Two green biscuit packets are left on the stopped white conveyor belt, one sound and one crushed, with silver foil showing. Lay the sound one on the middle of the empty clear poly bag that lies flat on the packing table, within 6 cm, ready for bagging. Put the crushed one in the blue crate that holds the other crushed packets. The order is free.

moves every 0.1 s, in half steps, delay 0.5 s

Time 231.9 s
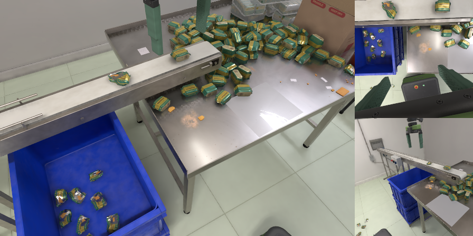C551 R500569355500600500575500566110e516502336

hold
R500504500
R500512500e500512500
R500526500e500526500
R500540500e500540500
R500556500e500550500
R500568500e500556500
R500570500e500558500
R500572500e500558500
R500570500e500558500
R500572500e500558500
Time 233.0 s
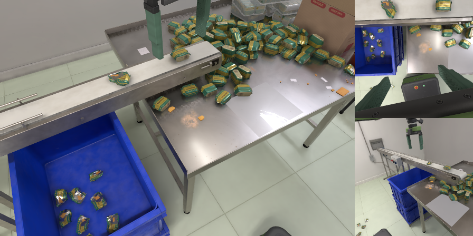C551 R500573355500600500575500566110e516507336

R500570500e500558500
R500572500e500558500
R499572502e500558500
R499572502e500558500
R500570500e500558500
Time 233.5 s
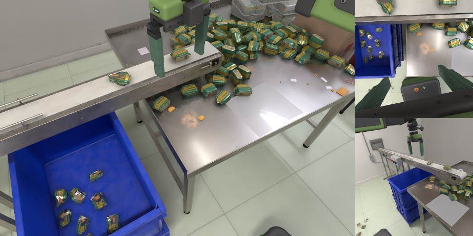C551 R500585355500600500575500566110e516520336

R500570500e500558500
R500570500e500558500
R500564500e500558500
R500552500e500552500
R500536500e500536500
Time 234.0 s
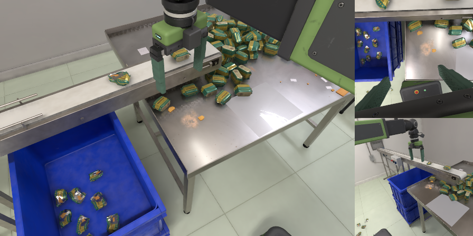C551 R500598355500600500575500566110e516532336

hold
hold
hold
R500500523500488500460
R501500551500476500460
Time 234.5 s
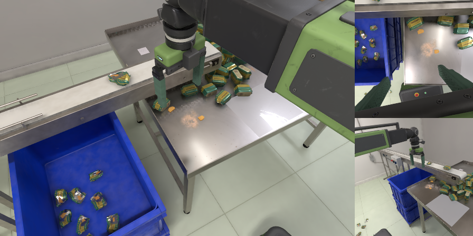C551 R500610355500600500575500566110e516544336

R499500591500456500460
R500500619500444500467
R500500636500434500500
R501500645500430500500
R501500647502430501500
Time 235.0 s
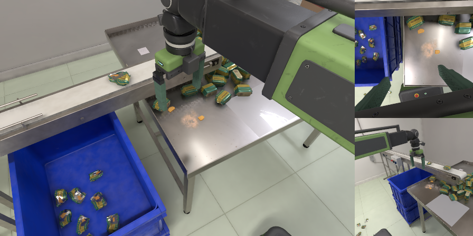C551 R500611357500600500573500568102e516544339

R499500646502430501500
R501500645502430501500
R500500642502430501500
R502500630502436501500
R501500615503444499500
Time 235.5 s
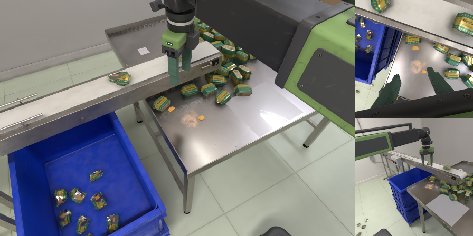C551 R501611383500600499538501592062e514544365

R501500587503456499500
R499500563502468501500
R500500536502482501500
hold
hold
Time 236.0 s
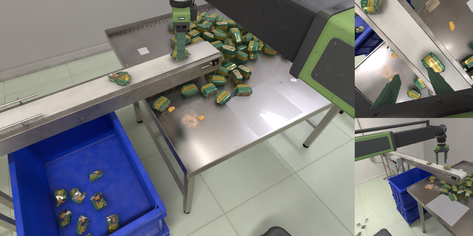C551 R501611414500600499486501599062e513544393

hold
R499500497500494500500
R498500495500488500500
R498500493500482500500
R498500493500480500500
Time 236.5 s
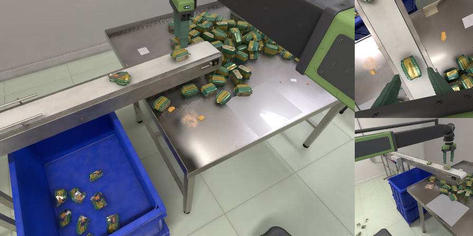C551 R501611422500600500472500596062e513544400

R498500493500480500500
R498500495500484500500
hold
hold
hold
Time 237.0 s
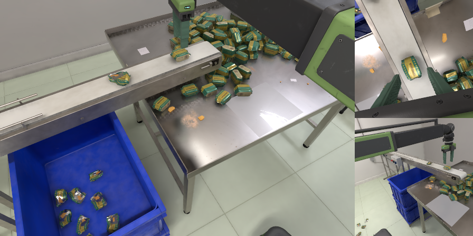C551 R501611422500600500464500593062e512544399

hold
R501504498
R501518498e500518500
R500536500e500536500
R500554500e499550502
